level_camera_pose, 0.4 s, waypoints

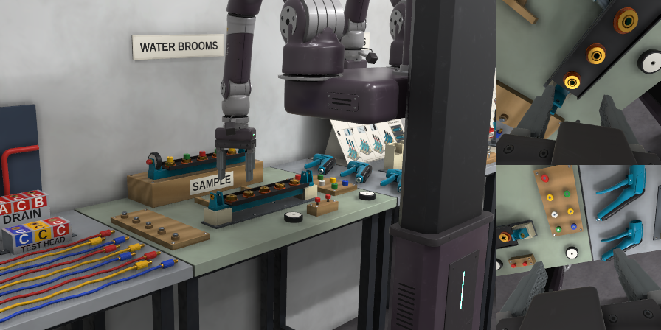R 309 222 1814, 0 100 0, 73 0 68, 94. L -30 377 1497, 0 100 -6, 95 -1 -31, 65. Base. Camera 1298, 0 23 97, 100 0 0
R577556704500600500573500568094 L492594624500600494595499469065 B500500500

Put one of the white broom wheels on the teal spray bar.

L500594623510594468597498524065
